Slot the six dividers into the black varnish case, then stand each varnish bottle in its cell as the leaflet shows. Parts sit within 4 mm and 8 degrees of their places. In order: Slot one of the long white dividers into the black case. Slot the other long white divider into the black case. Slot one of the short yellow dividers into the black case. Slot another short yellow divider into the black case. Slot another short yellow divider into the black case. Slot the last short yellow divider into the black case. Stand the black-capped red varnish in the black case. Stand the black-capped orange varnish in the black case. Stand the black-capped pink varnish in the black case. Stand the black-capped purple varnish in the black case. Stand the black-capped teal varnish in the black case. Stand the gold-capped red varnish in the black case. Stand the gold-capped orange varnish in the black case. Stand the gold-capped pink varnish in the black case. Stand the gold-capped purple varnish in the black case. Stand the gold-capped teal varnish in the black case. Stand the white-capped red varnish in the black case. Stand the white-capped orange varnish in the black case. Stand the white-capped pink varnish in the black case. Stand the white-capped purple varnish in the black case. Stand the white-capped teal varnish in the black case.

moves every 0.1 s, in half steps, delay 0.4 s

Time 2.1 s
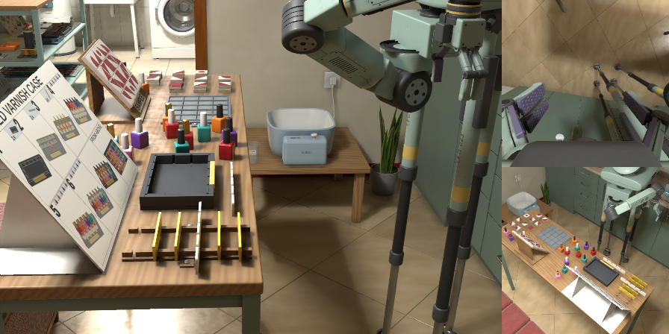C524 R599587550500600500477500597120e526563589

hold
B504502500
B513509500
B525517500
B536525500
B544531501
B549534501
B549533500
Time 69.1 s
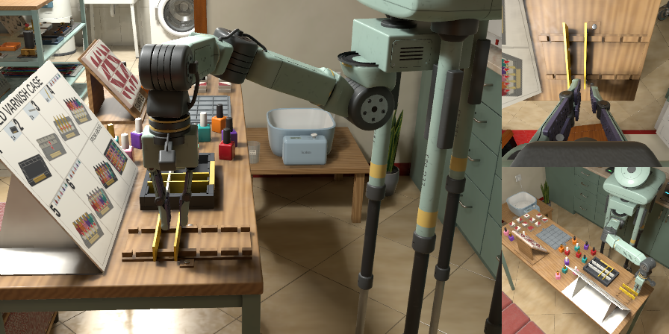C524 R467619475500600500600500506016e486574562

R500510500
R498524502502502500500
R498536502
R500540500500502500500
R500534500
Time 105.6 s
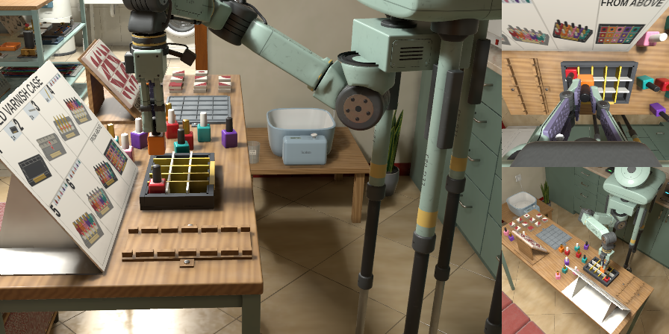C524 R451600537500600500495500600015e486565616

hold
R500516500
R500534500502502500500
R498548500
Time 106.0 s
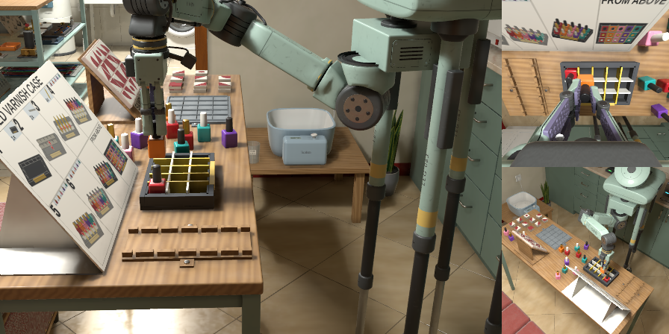C524 R451602537500600500495500600015e486566616

R500550500
R500544502
R500534500
R500530500
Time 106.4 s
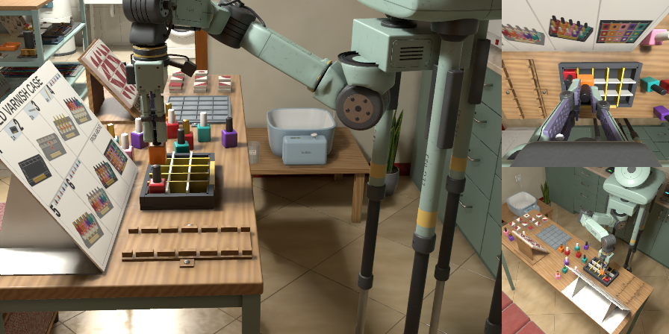C524 R451606537500600500496500600015e485567617

R502532500
R502530502
R500526502
R500516500
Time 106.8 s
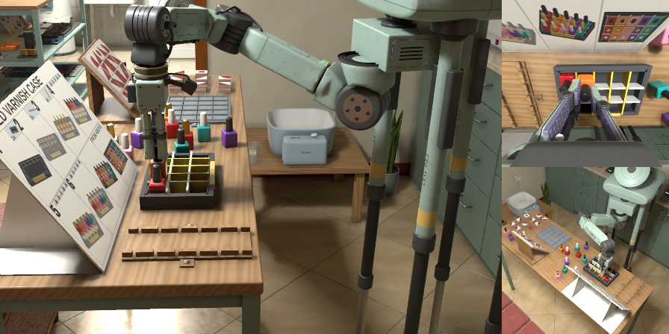C524 R451615537500600500496500600015e484571619

hold
hold
R500502500500500500512
hold
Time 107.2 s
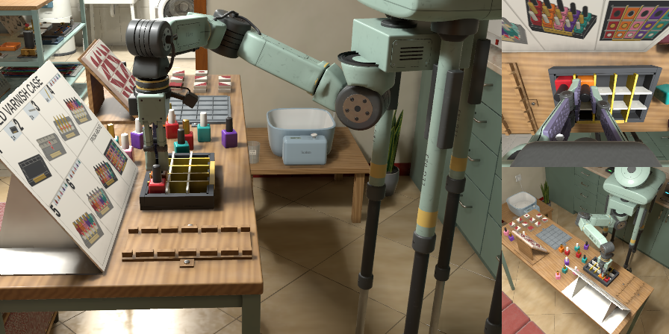C524 R451621537500600500496500600015e483574620

hold
hold
hold
hold
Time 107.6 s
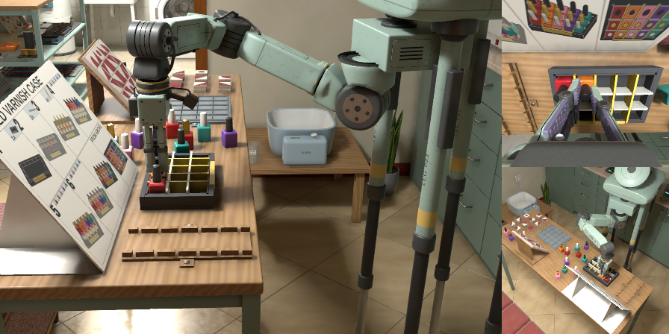C524 R451621537500600500496500600018e483574620

R500492500
R500478500
R500462500
R500450498
R500450500
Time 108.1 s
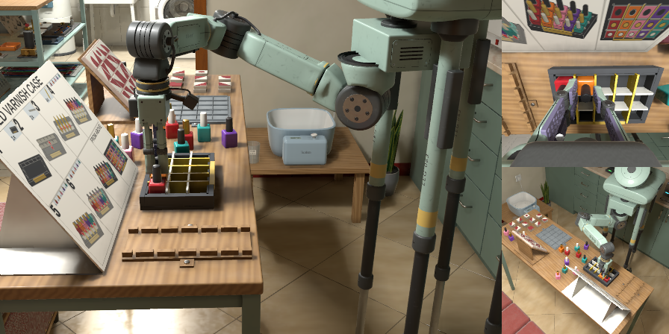C524 R451621537500600500496500600027e483574620

R500462500
R498476500
R500488500
R500498500
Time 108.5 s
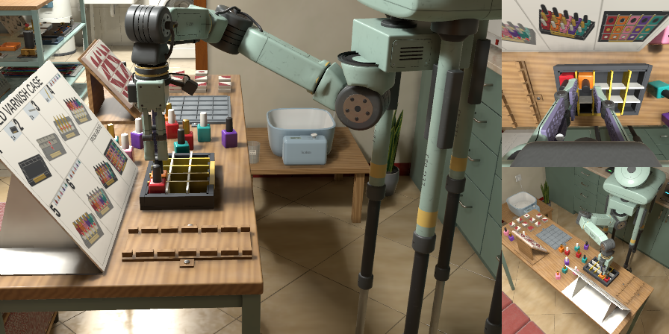C524 R451613537500600500496500600027e484571619

hold
hold
hold
hold
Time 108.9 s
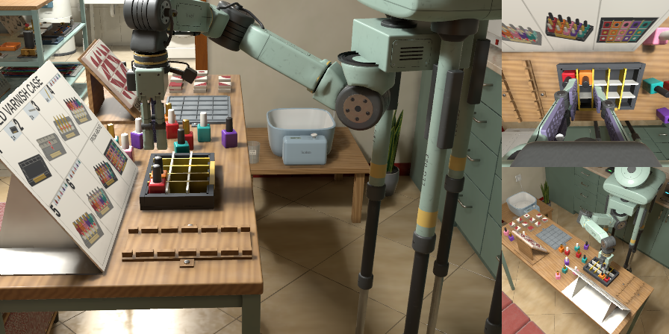C524 R451608537500600500496500600027e484569618

B500497500
B501493500
B502488500
B504483500
B504478500
B505473500
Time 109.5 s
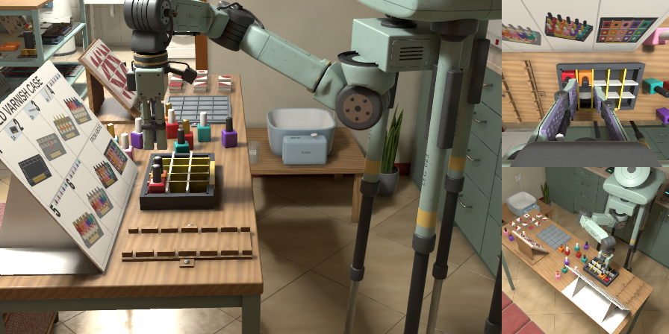C524 R451609537500600500496500600027e484569618

B505470500
B506466500
B507463501
B508460501
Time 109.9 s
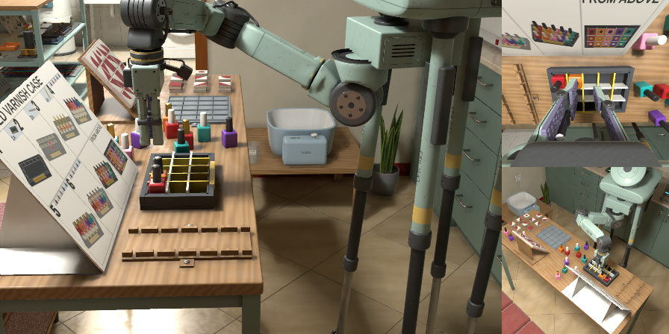C524 R447609545500600500496500600027e481569624

B508458500
B507458500
B507457500
B508455500
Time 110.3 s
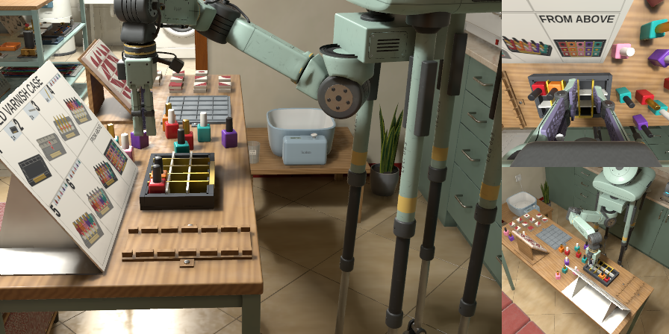C524 R441609558500600500496500600027e476569637

B508455500
B508457500
B508458501
B507461501
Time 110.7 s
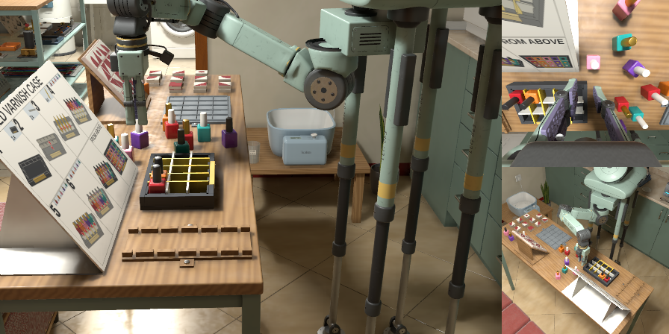C524 R434609575500600500496500600027e469569654

B507463500
B506467500
B505471500
B504475500
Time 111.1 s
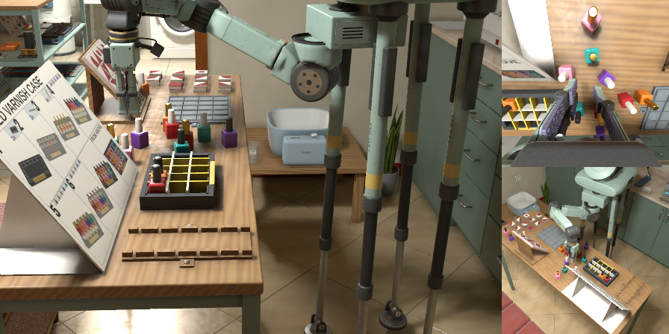C524 R427609592500600500496500600027e461569671

B504479500
B503484500
B502488500
B501493500
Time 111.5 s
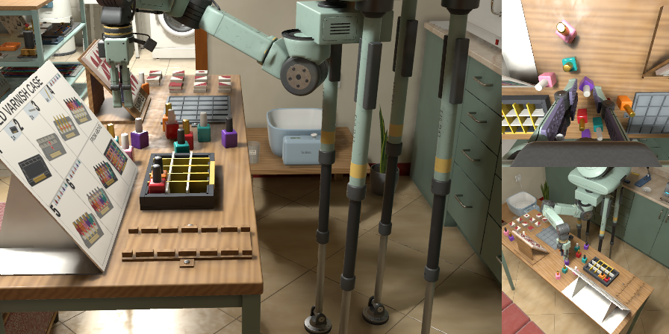C524 R421609605500600500496500600027e455569684

hold
hold
hold
hold
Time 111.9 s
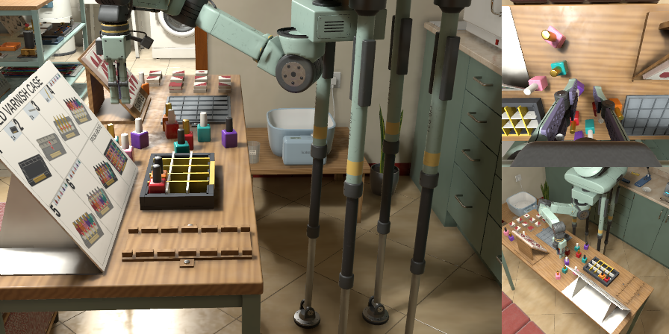C524 R419609611500600500496500600027e452569691

hold
R499500518500504500500
R499500542500510500500
R496500572500516500500
R496502592500520500500
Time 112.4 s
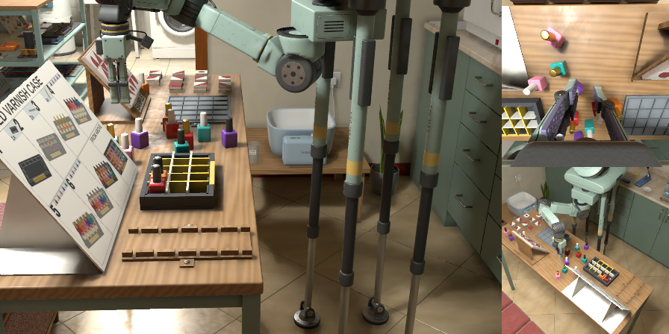C524 R419609611500600500496500600027e452569692

R496502604500522500500
R497500610500524500500
R495500611500526500500
R495502611500526498500
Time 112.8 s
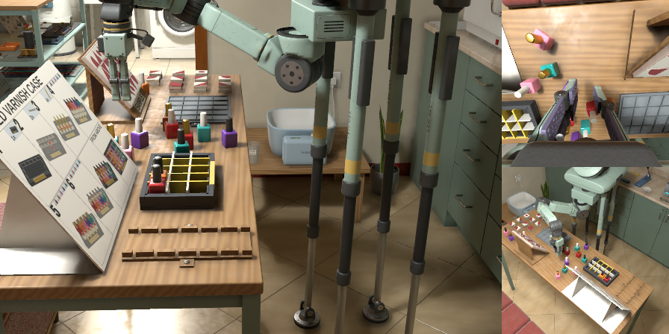C524 R418609619500600500503500600027e454569699

R495502611502524498500e552502567
R495502613502524500500
R497500610502524500500
R497502610500524500500
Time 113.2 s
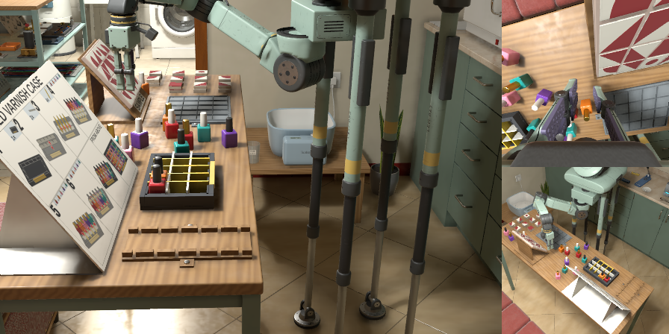C524 R417609642499600500520500598027e463570717

R495502613500526500500
R495502613500526498500
R495500611502524498500
R495502611502524500500
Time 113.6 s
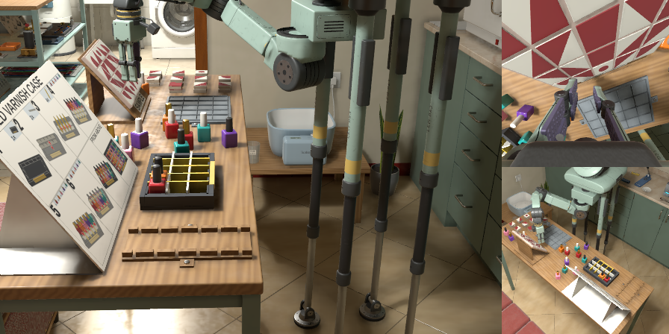C524 R416609665500600500537500593027e474572731

R491502613502526500500e544502527
R483502609500526500500
R468502602502524500500
R456502601502524500500
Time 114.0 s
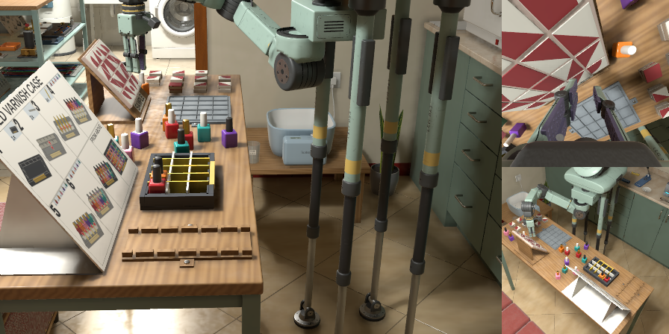C524 R415610689500600499553500585027e485574740

R450502595502522500500
R446502593502522500500
R442502594502524502500
R443502590502522502500
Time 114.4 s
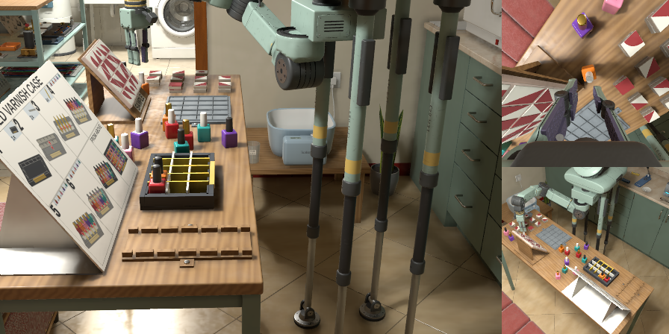C524 R411610712500600499568500573027e491576745

R451502577502520502500
R461504556502514502500
R476512534502508502500
R487518515
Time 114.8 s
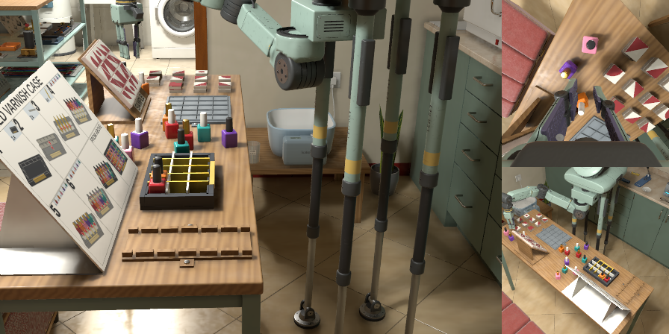C524 R400610732501600499580500560027e485577742

R494516502
R498510500
hold
hold
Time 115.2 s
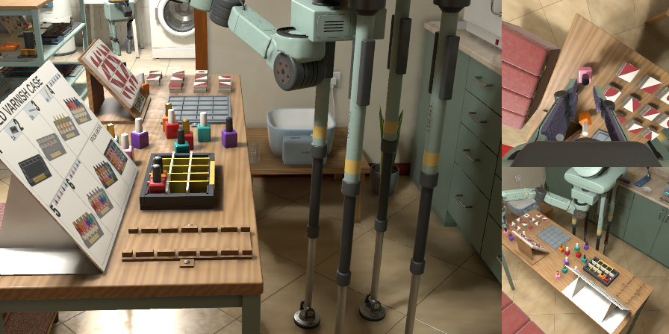C524 R392611746501600499586500551027e478578737

hold
R502512500
R502524500
R502536500
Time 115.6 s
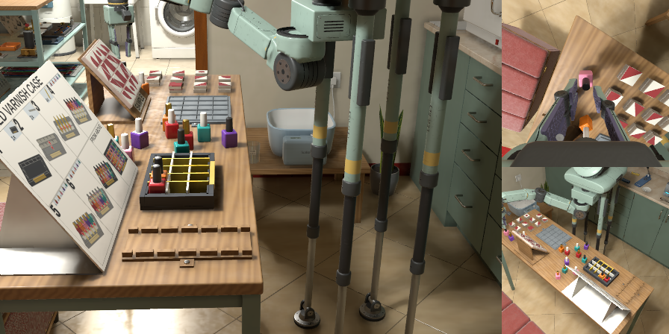C524 R392614746500600500586500551027e478579737

R500538498
R500534500
R500526500
R500514500
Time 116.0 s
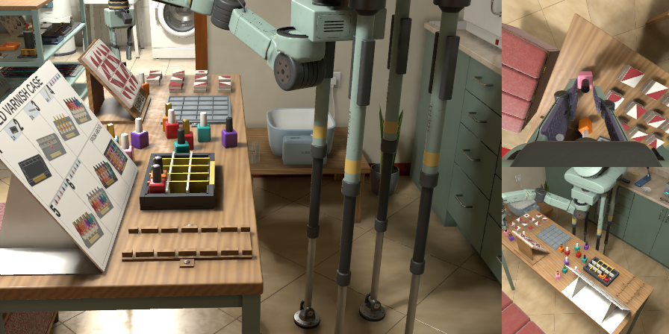C524 R392617746500600500586500551027e479580739

R500506500
hold
R500500500500500500480
hold
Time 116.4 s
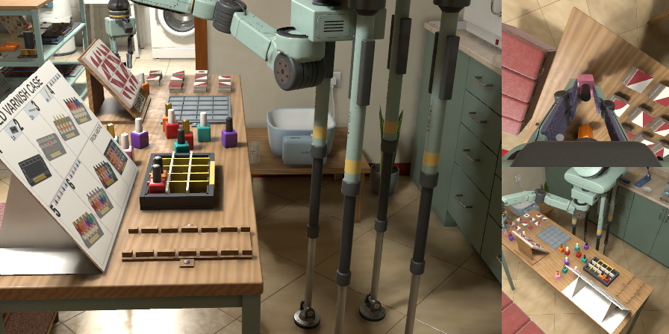C524 R392624746500600500586500551027e480584741

hold
hold
hold
hold
hold
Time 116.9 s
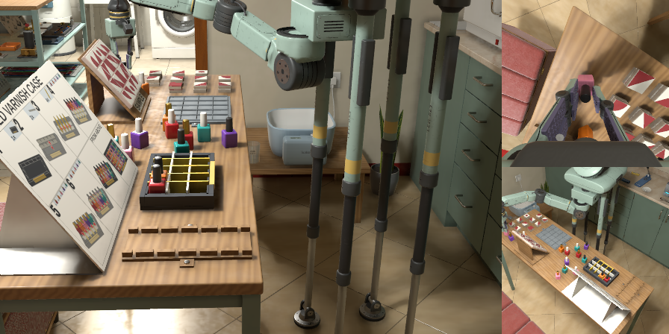C524 R392624746500600500586500551021e480584741

hold
R500496500
R500480500
R500458500
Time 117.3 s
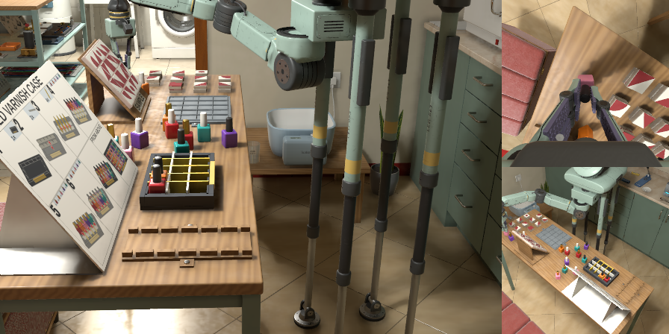C524 R392624746500600500586500551015e480584741

R502430496
R507412488502498500500
R518414467502494500500
R533434444500490500500
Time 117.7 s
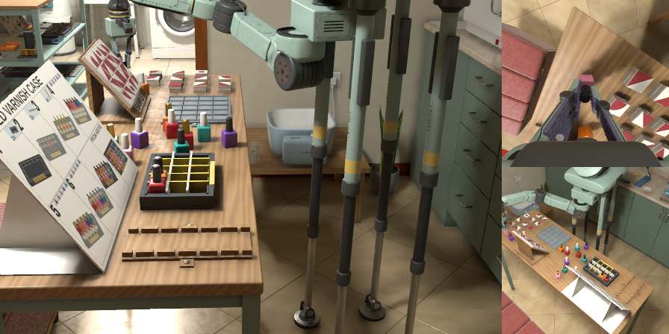C524 R392623746500600500586500551015e480583740

R545462423500486500500
R551482411498484498500
R556494402498484498500
R556498402498484498500
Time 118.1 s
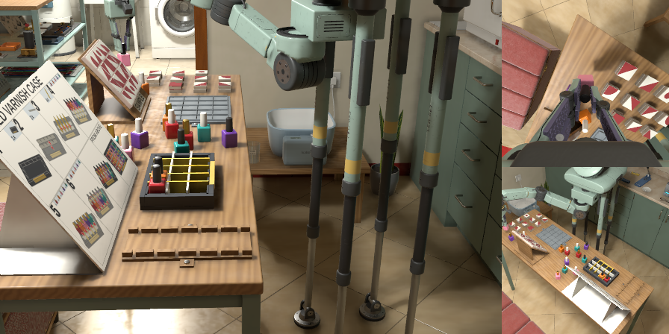C524 R394607743500600500585500553015e479575737

R556498400498484498500
R556498398498484498500e520488505
R554498399498484498500
R552498399498484498500
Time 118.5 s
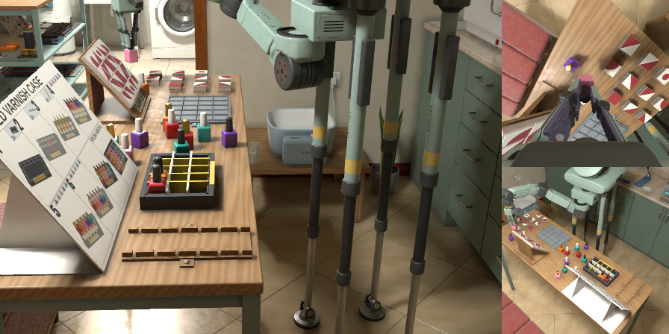C524 R404601725499600501579500562015e488572741

R546498397498484498500
R540498393498482500500
R533498392498482500500
R529498390498484498500e468480468
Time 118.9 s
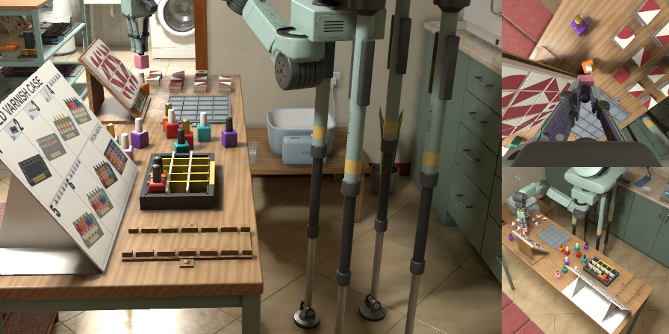C524 R416601704499600501571500570015e492570742

R525498390498484498500e462478460
R523498386498482500500e457480455
R519496391498482500500e443498453
R519498389498484500500e429510446
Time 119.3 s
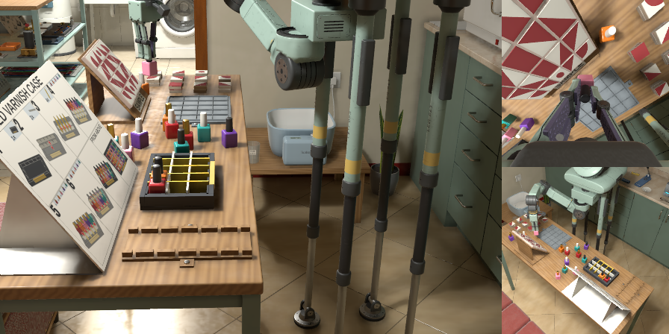C524 R425600682499600501562500579015e489567739

R519498391500484500500
R519498387500482500500
R519496387498482500500e441500425
R519498387498484500500e437514420
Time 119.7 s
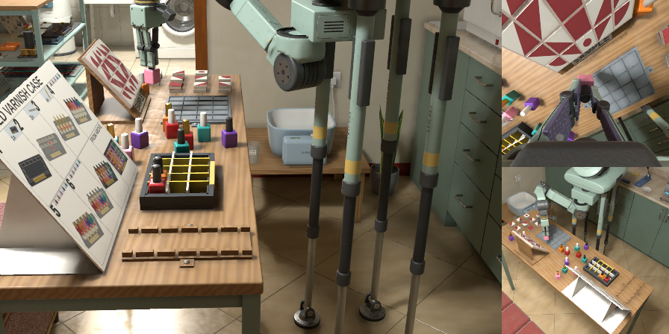C524 R430600659500600501551500586015e479564730

R519498389498484500500
R521498390500484500500
R521496389498484500500
R521498389498482500500
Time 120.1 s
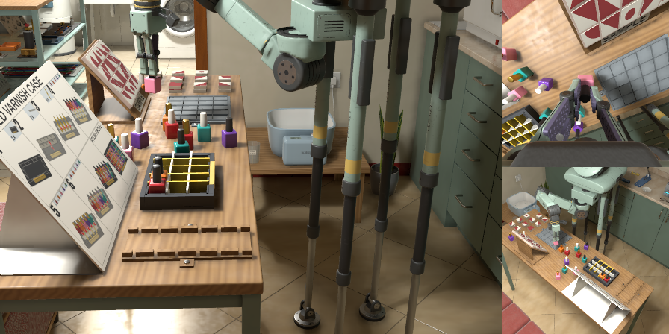C524 R434599635500600501540499591015e466563715

R520498393498482500500e464516400
R519498389498482502500e467520394
R517500391498484502500
R521498389500484500500
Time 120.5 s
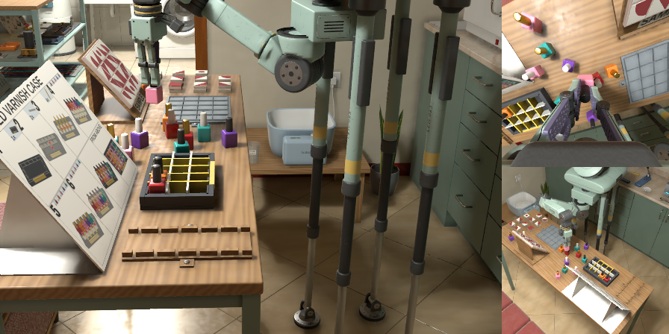C524 R438599612500600501529499596015e457563696

R521498389500484500500
R519498391498484502500
R519498391498482502500
R517498391498482502500
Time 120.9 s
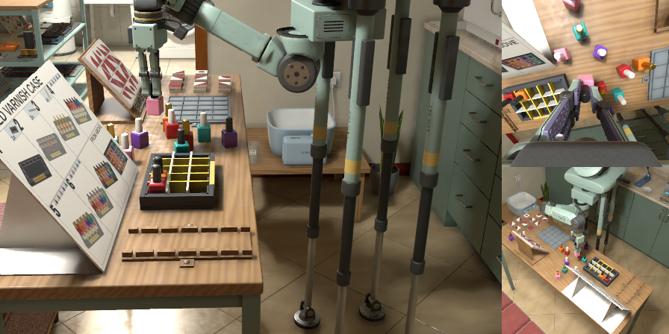C524 R442598589500600500517500599015e451565674

R516500401498486500500
R513502419498488500500
R509508447498492502500
R504518472498496502500
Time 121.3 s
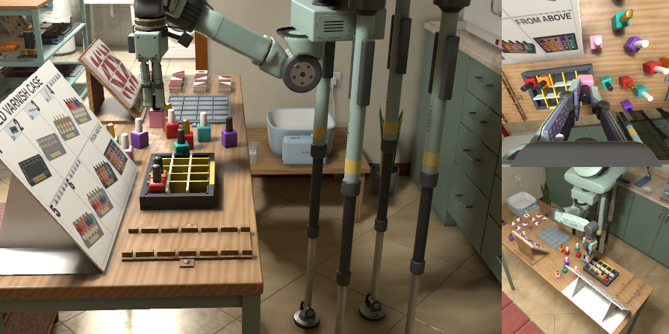C524 R447598565500600501505499600015e453566650

R498518492
R498514500
R498508500
R500504500
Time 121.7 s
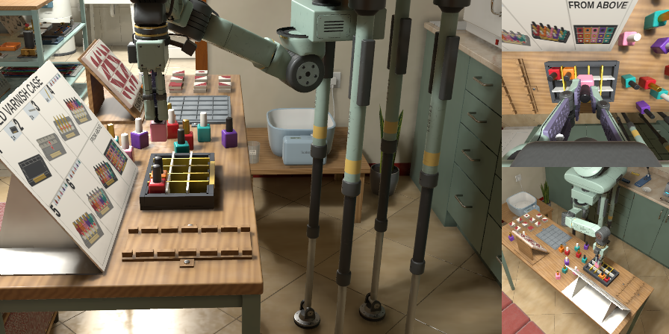C524 R450598548500600501496499600015e459568632

hold
R500500500
hold
hold
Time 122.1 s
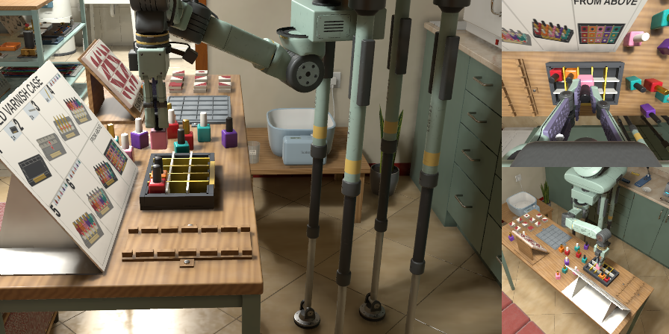C524 R450601547500600500496500600015e459569632

R500516500
R500534500498502500500
R498550500
R498552500500502498500
R502544500
R502534500
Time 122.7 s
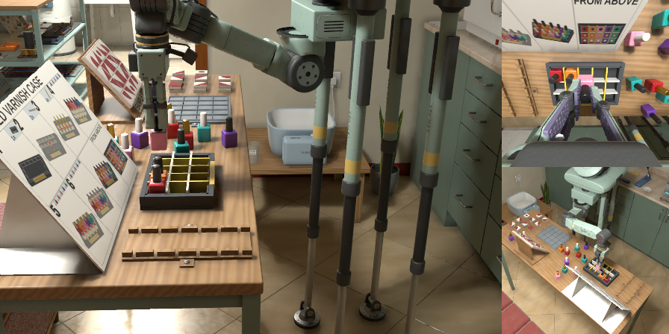C524 R450603547500600500496500600015e458569632

R500528502
R500532502
R500530500
R500526500
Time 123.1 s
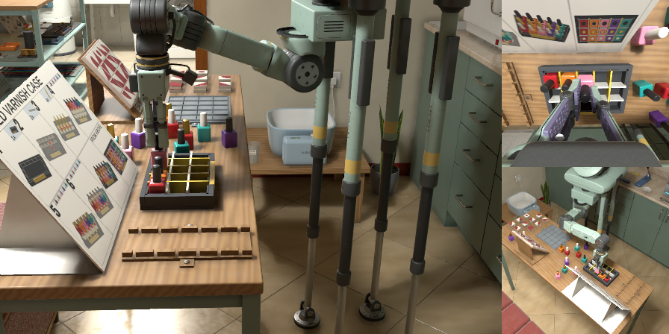C524 R450613547501600500497500600015e455574634

R500516500
hold
hold
R500500500500500500511
